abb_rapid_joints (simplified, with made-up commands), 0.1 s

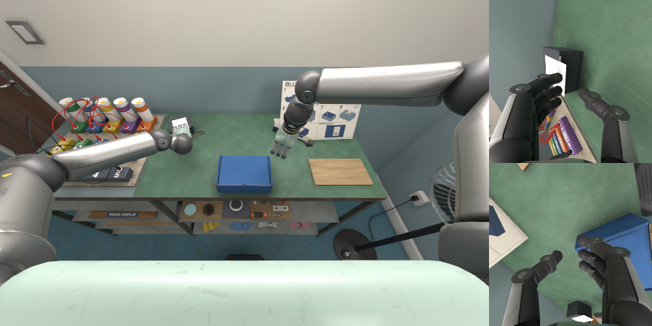R joints 104 32 -114 101 -65 -1 4, 580 -154 148, 19 4 -98, -89 44 -15, 25, tips 0 -22 145, 23 20 146, 0 20 146, -23 20 146. L joints 66 47 -90 94 -26 -63 124, 712 301 96, 76 30 -57, -52 -23 -82, 25, tips 0 22 145, 23 -21 146, 0 -21 147, -23 -21 147. Torso joints 783. Base. Head 0 54. Camera 130 0 680, 58 0 -82, 0 -100 0
T_ROB_R: MoveAbsJ [103.9,31.9,-114.2,100.6,-65.2,-1.1,3.7], v10, fine, tool0;
T_ROB_R: g_MoveTo 24.6;
T_ROB_R: Set_thumb [0.0,-22.0,144.5];
T_ROB_R: Set_index [23.0,19.9,146.3];
T_ROB_R: Set_middle [0.0,20.3,146.3];
T_ROB_R: Set_ring [-23.0,20.4,146.3];
T_ROB_L: MoveAbsJ [65.6,46.7,-90.1,94.3,-26.2,-63.2,123.7], v10, fine, tool0;
T_ROB_L: g_MoveTo 25.3;
T_ROB_L: Set_thumb [0.0,22.2,144.5];
T_ROB_L: Set_index [23.0,-21.0,146.2];
T_ROB_L: Set_middle [0.0,-20.8,146.9];
T_ROB_L: Set_ring [-23.0,-21.4,146.9];
Set_torso [783.5];
Set_base [0.0,0.0,0.0];
Set_head [-0.1,54.4];

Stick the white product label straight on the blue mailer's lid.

T_ROB_R: MoveAbsJ [104.4,30.7,-115.5,99.6,-64.7,-0.7,-5.4], v60, fine, tool0;
T_ROB_R: g_MoveTo 24.7;
T_ROB_R: Set_thumb [0.0,-22.1,144.4];
T_ROB_R: Set_index [23.0,19.4,146.7];
T_ROB_R: Set_middle [0.0,19.4,146.4];
T_ROB_R: Set_ring [-23.0,20.7,146.3];
T_ROB_L: MoveAbsJ [65.5,46.8,-90.2,94.4,-26.0,-63.0,123.6], v20, fine, tool0;
T_ROB_L: g_MoveTo 25.9;
T_ROB_L: Set_thumb [0.0,22.6,144.6];
T_ROB_L: Set_index [23.0,-21.4,146.3];
T_ROB_L: Set_middle [0.0,-20.5,147.0];
T_ROB_L: Set_ring [-23.0,-21.4,146.1];
